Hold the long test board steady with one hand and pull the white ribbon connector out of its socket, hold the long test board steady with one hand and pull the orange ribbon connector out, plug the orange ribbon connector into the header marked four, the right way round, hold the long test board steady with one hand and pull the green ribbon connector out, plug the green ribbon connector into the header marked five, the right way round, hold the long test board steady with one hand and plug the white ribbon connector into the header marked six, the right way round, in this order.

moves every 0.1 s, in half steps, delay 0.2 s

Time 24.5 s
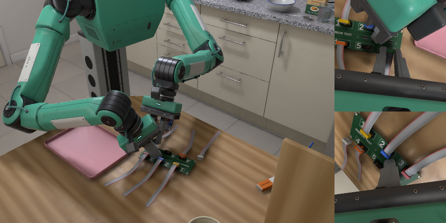C535 R491664429548586516419551470000e385646458 L488659437478587456411500545016e536638542

L543500478e505490497
L541506480
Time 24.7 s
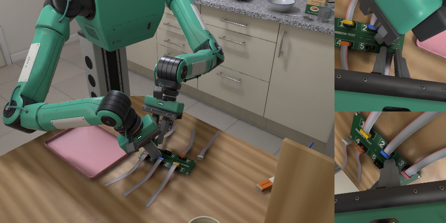C535 R491664429548586516419551470000e385646458 L490658436477587456411499545016e537637542

L529508485
L516506493
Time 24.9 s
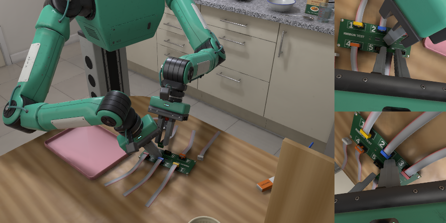C535 R491664429548586516419551470000e385646458 L495658434477587456411499545016e538636541

hold
hold
